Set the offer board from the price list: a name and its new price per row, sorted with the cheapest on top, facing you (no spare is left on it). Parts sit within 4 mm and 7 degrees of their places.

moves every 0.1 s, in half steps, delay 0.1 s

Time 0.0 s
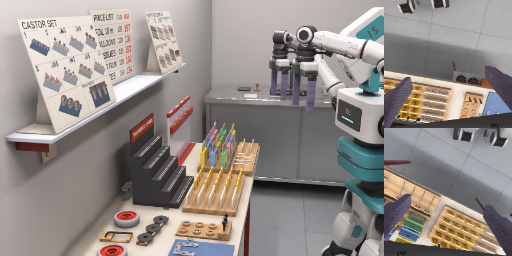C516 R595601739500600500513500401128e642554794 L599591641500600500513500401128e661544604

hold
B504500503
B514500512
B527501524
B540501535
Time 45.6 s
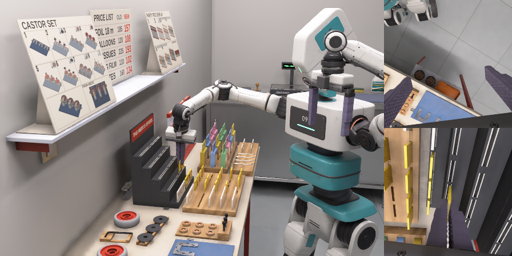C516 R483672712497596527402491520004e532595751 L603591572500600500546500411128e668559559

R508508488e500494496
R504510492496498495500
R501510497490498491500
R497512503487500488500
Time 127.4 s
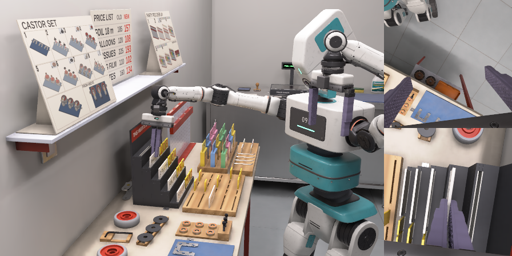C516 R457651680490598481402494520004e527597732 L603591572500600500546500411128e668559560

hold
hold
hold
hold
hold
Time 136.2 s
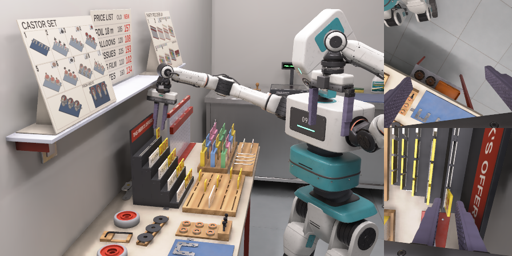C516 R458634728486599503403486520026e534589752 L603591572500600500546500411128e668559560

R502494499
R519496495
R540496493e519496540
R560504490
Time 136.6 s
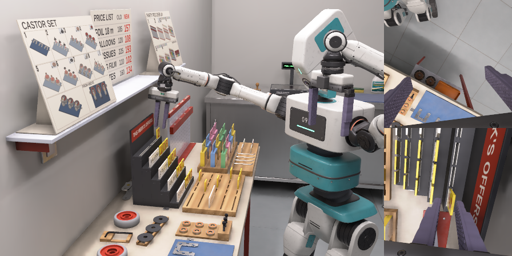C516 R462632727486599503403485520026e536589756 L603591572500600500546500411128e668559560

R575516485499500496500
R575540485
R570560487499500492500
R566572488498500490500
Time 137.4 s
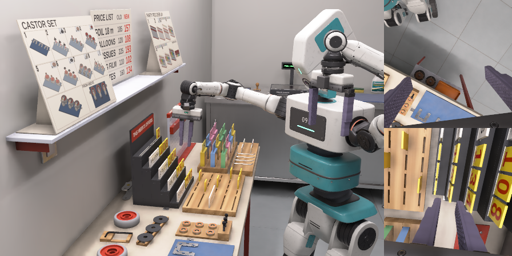C516 R491657721494600501402494520026e545601775 L603591572500600500546500411128e668559560

R554580490499500492500
R550576492497500493500
R544572492
R534560494499500496500
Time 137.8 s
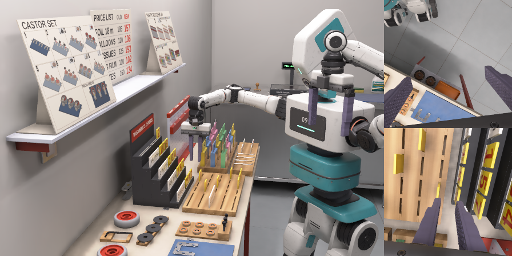C516 R503676719499600501402499520026e548606779 L603591572500600500546500411128e668559560

R522542496e503504503
R510522498e503498503
hold
hold
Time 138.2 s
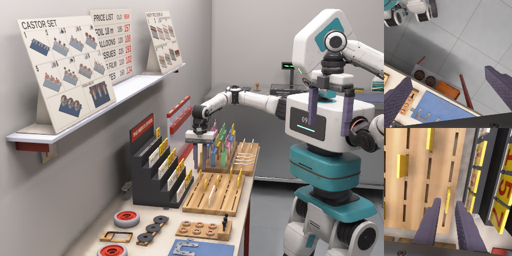C516 R505681719500600500402500520026e549607780 L603591572500600500546500411128e668559560

hold
hold
hold
R500518500
R500534500
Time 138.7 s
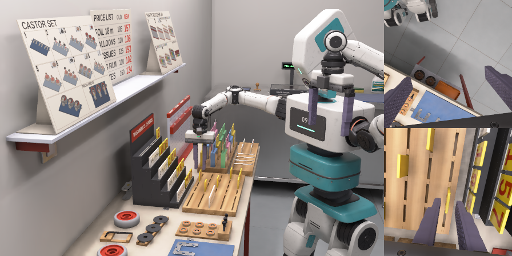C516 R505682719500600500402500520026e549607780 L603591572500600500546500411128e668559560

R502536499
R500530500
R500516500
hold
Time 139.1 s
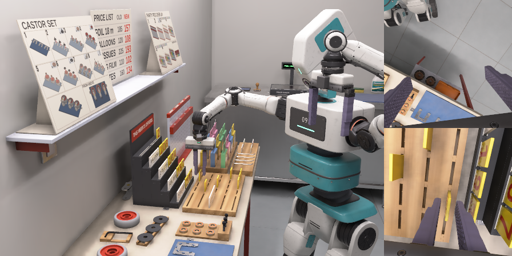C516 R505688719500600500402500520026e548608779 L603591572500600500546500411128e668559560

R500500500
R500500500500500500474
hold
hold
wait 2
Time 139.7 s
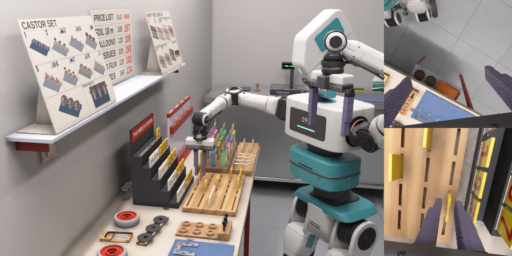C516 R505688719500600500402500520004e548608779 L603591572500600500546500411128e668559560

hold
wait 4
R500478500
R498452501
R496428501
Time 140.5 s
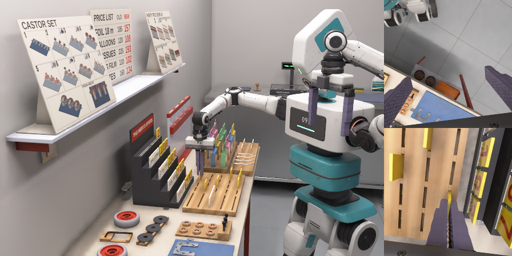C516 R505685719500600500402500520004e549607780 L603591572500600500546500411128e668559560

R490412502
R480406499503500501500
R472406493504500505500e483468478
R459410488505500507500e478460470
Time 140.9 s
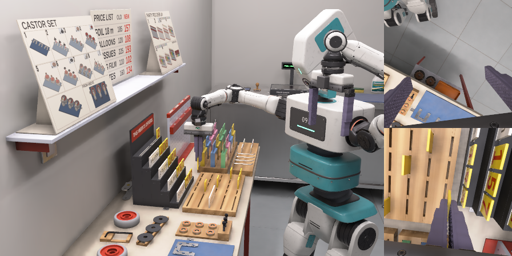C516 R502665719498600501402498520004e547602778 L603591572500600500546500411128e668559560

R451414482505500507500
R445420478505500507500
R440422476505500507500
R434426478505500507500
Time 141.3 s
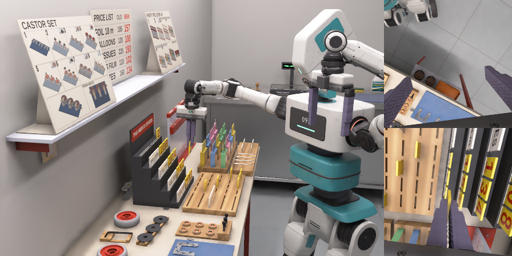C516 R491646715494600504402493520004e540594767 L603591572500600500546500411128e668559560

R426434481505500509500
R416452493505500509500
R410470506505500507500
R408490515502500506500
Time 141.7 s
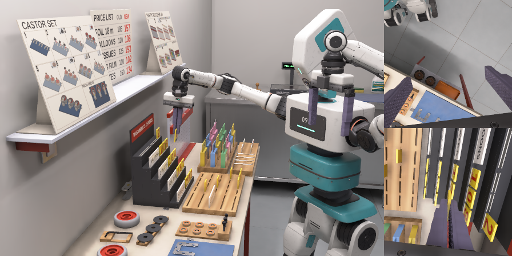C516 R474633712490599507403489520004e534588752 L603591572500600500546500411128e668559560

R412504520
R431510522
R453514518
R476510511
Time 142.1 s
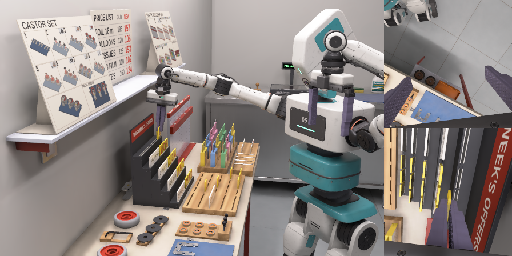C516 R458634716489599507403487520004e530588740 L603591572500600500546500411128e668559560

hold
hold
hold
R499508503
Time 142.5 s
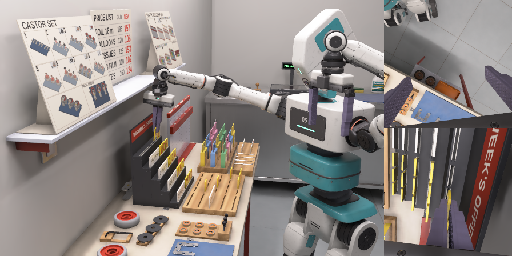C516 R456635716488599508403486520004e530588740 L603591572500600500546500411128e668559560

R501516502
R504512494
R507506489
R506504493498500501500
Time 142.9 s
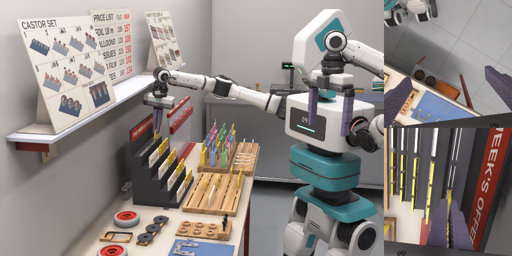C516 R456637716487599508403486520004e530589742 L603591572500600500546500411128e668559560

R503506497494498500500
R501508502491498499500
R500508504490498497500
R499504503495500498500
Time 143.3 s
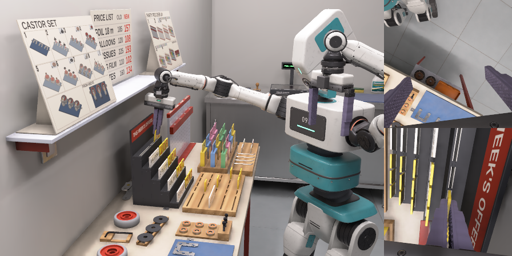C516 R456638716486599504403485520004e531590745 L603591572500600500546500411128e668559560

hold
hold
hold
R501502502
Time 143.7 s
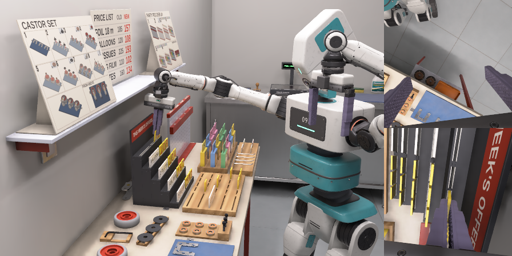C516 R456638717486599503403486520004e531590745 L603591572500600500546500411128e668559560

hold
hold
R499502503500500500522
hold
hold
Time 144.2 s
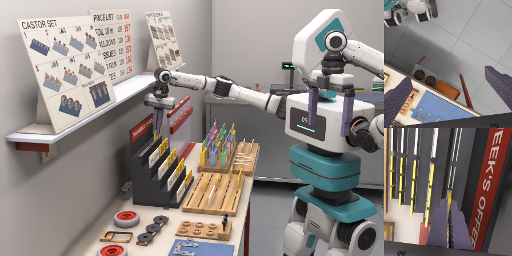C516 R456638717486599503403486520004e531590746 L603591572500600500546500411128e668559560

hold
hold
hold
hold
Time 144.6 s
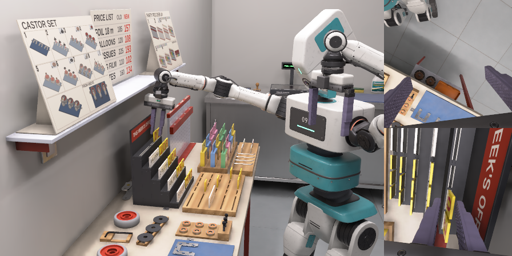C516 R456638717486599503403486520026e531590746 L603591572500600500546500411128e668559560

hold
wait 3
R501498497
hold
R500500500
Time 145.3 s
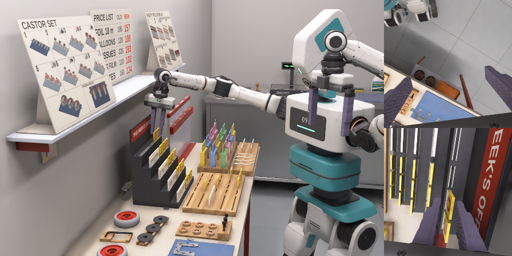C516 R456638717486599503403486520026e531590746 L603591572500600500546500411128e668559560

hold
R500500500
R498490501
R498478501
R498476501
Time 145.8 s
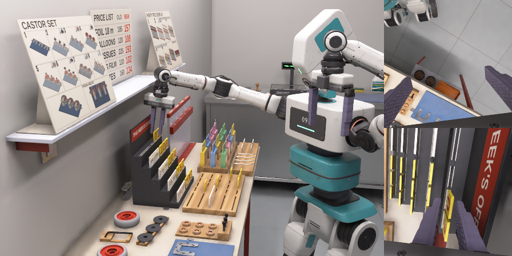C516 R456636717486599503403486520026e531589744 L603591572500600500546500411128e668559560

R498482501
R498488501
R504494499
R521496494
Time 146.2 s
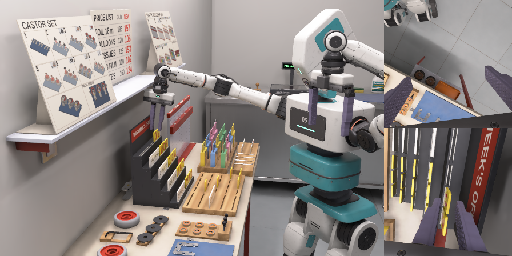C516 R456633717486599503403486520026e531588743 L603591572500600500546500411128e668559560

R545498489
R569508485e522500564
R583522477499500498500
R584544468500500494500
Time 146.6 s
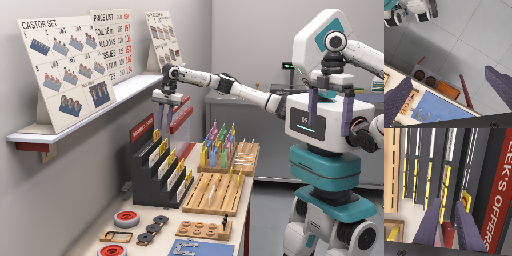C516 R469635713486599503403485520026e536589756 L603591572500600500546500411128e668559560

R580560462499500492500
R574570459496500491500
R573572460496500491500
R571574461498500490500
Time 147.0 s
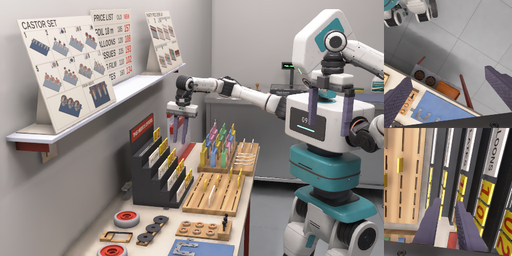C516 R486649705491600502403490520026e537594762 L603591572500600500546500411128e668559560

R569574461498500490500
R567576462496500491500
R565578463497500493500
R561576464497500493500e493518494
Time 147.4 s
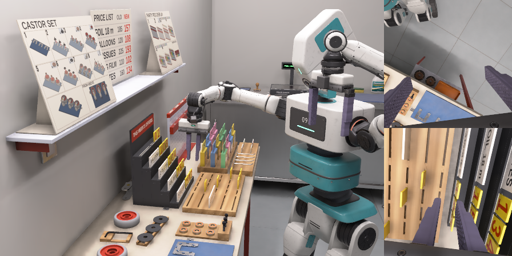C516 R501666696496600501402496520026e536600763 L603591572500600500546500411128e668559560

R556572468498500494500e492516490
R544560475499500496500e493516492
R530546482e495510493
R514524493
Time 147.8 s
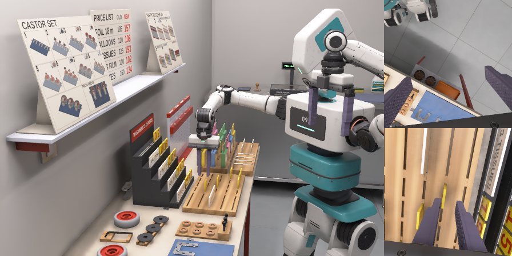C516 R511679690499600501402499520026e535603761 L603592572500600500546500411128e668559560

R504506499
hold
R500500500499500498500
hold
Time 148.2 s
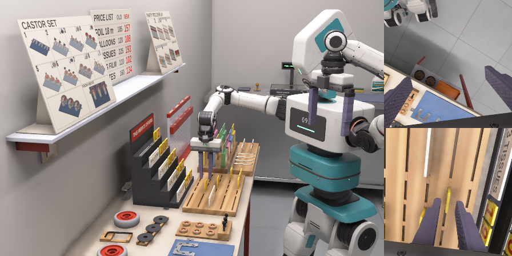C516 R511680690500600500402500520026e535603761 L603591572500600500546500411128e668559560

hold
R500518500
R500536500
R500538500
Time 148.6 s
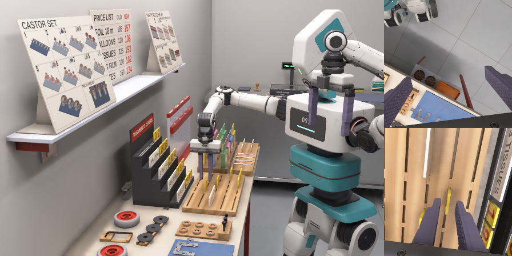C516 R511684690500600500402500520026e534604760 L603591572500600500546500411128e668559560

R500528500
R500516500
hold
hold
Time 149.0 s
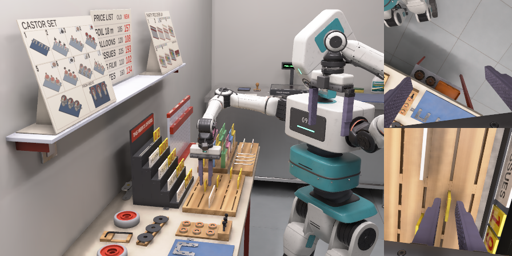C516 R511688690500600500402500520026e534606760 L603591572500600500546500411128e668559560

R500500500500498500474
hold
hold
hold
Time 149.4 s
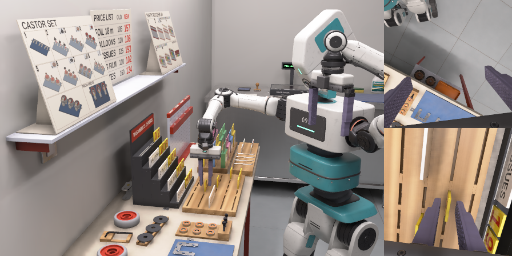C516 R511688690500600500402500520007e534606760 L603591572500600500546500411128e668559560

hold
hold
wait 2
R500474500
R498448501
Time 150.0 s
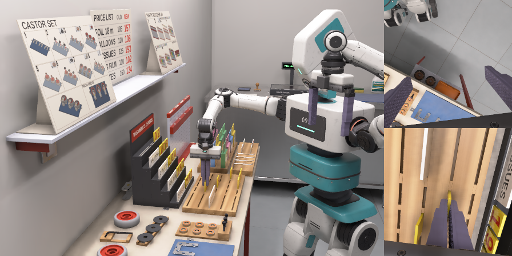C516 R511688690500600500402500519004e534605760 L603591572500600500546500411128e668559560

R494422500
R488406502501500502500
R474400505503502503500
R459404511504502505500e500462487
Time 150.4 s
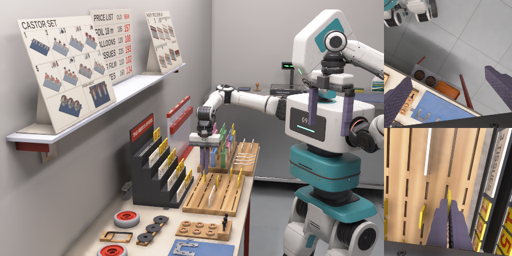C516 R509669691499600500402499520004e535599761 L603591572500600500546500411128e668559560

R445412514504500505500e498464484
R434420516505500507500e497470480
R426426519505500507500e494472472
R424428520505500507500e495470470
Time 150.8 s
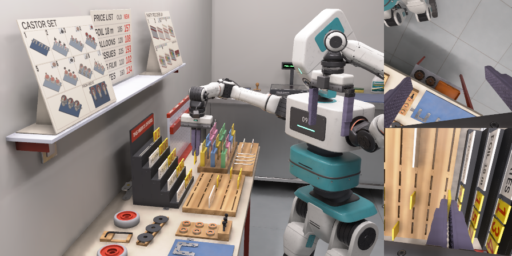C516 R496650694495600503402495520004e535592757 L603592572500600500546500411128e668559560

R420432521505500509500
R416438521505500509500
R410452521505500509500
R404468523
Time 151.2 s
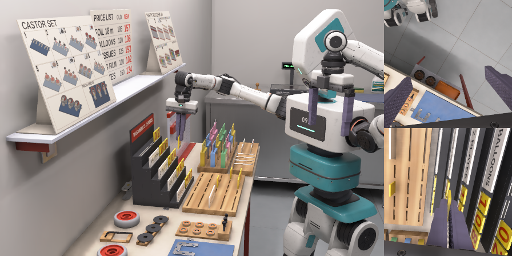C516 R478636699491599506403490520004e533587747 L603591572500600500546500411128e668559560

R402488524502500506500
R406502522502500506500
R426510519
R448514515
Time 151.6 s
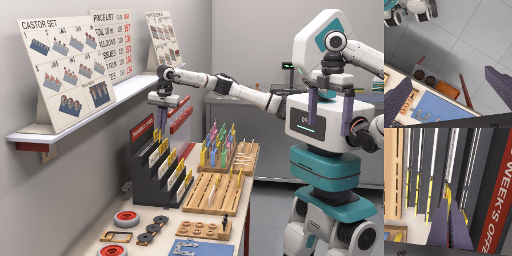C516 R458633704489599507403488520004e529587731 L603591572500600500546500411128e668559560

R470510511
hold
hold
hold
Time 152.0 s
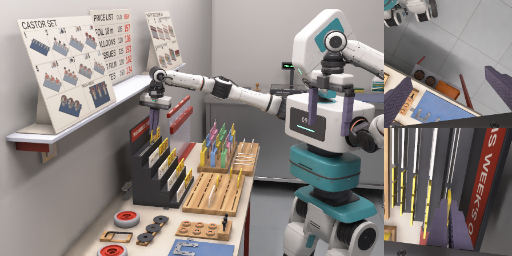C516 R453635705488599508403486520004e529588727 L603591572500600500546500411128e668559560

R500508500
R502516499
R506514493501500502500
R508506488
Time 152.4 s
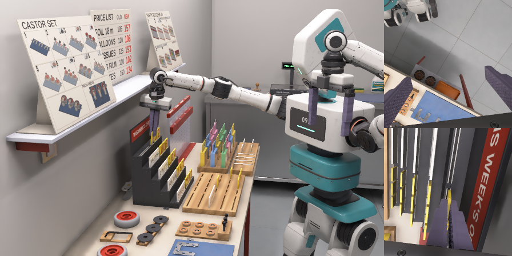C516 R454637705487599508403486520004e529588730 L603591572500600500546500411128e668559560

R506504493497500499500
R503506497492498496500
R501508502490498497500
R500508504491498499500
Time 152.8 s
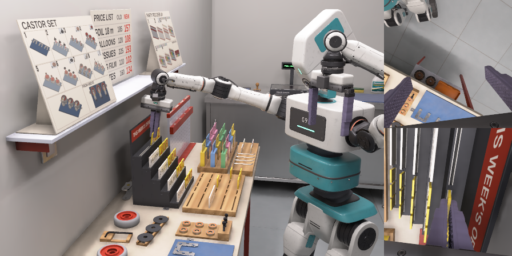C516 R454637705486599506403485520004e529589733 L603591572500600500546500411128e668559560

hold
hold
hold
R500502500500500500522
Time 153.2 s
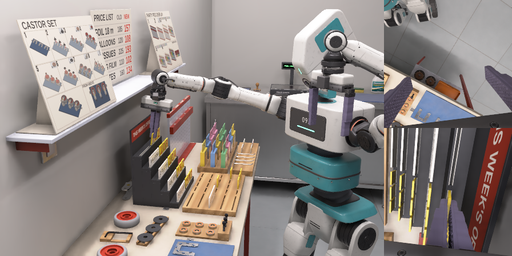C516 R454638705486599503403486520004e529589735 L603591572500600500546500411128e668559560

hold
hold
hold
hold
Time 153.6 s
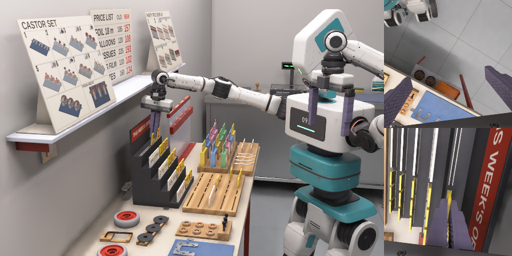C516 R454638705486599503403486520016e529590735 L603591572500600500546500411128e668559560

hold
hold
hold
hold
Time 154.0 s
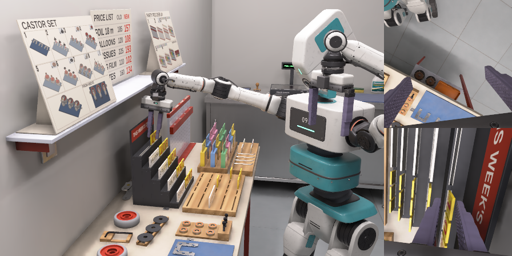C516 R454638706486599503403486520026e529590735 L603591572500600500546500411128e668559560

hold
hold
R500488500
R498478501
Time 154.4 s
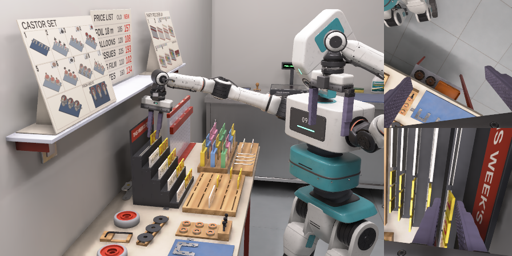C516 R454638706486599503403486520026e529589734 L603591572500600500546500411128e668559560

R498476501
R498482501
R498488501
R502494499
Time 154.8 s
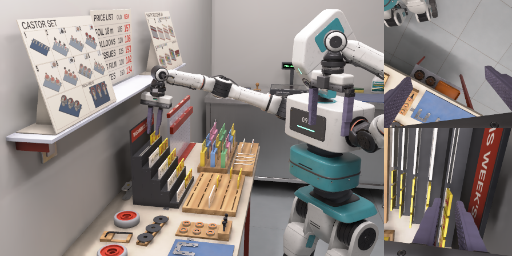C516 R453633706486599503403486520026e529587732 L603591572500600500546500411128e668559560

R522496496
R545496489
R567506479497500499500
R582520469495500498500
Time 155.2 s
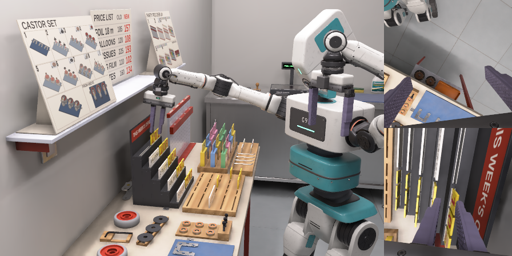C516 R462633703486599502403486520026e531587742 L603591572500600500546500411128e668559560

R584536458490500497500e516512565
R578548447486500497500
R574554442483498496500
R572558441483498496500
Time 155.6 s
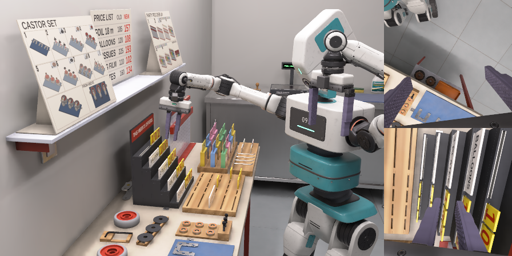C516 R478641694486599495403487520026e534591754 L603591572500600500546500411128e668559560

R572560441481500494500
R572560441479498495500
R569562440479498495500
R567562441481498494500
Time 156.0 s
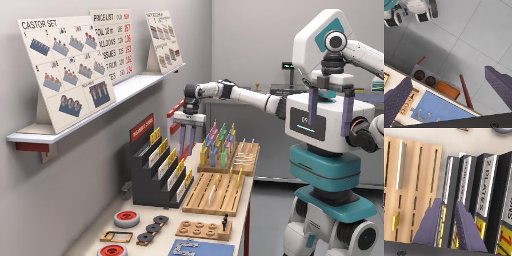C516 R493654681488598482402492521026e535598760 L603591572500600500546500411128e668559560

R566564441482498496500
R564566444482500496500e500522506
R564566448483500496500e498520501
R556564451486498497500e494524496
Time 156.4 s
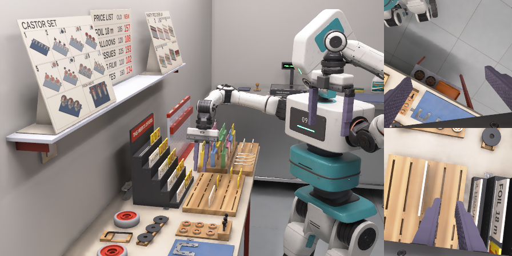C516 R508668668491595469402498521026e535603761 L603591572500600500546500411128e668559560

R545554462491498499500e492522490
R531540474496500500500e493510486
R517522487e496504491
Re499502498
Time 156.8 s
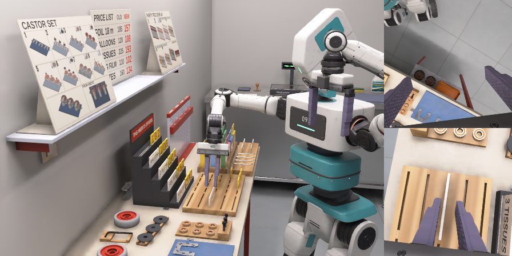C516 R517679661492593464402500520026e533606759 L603592572500600500546500411128e668560560

R500498500
hold
hold
hold
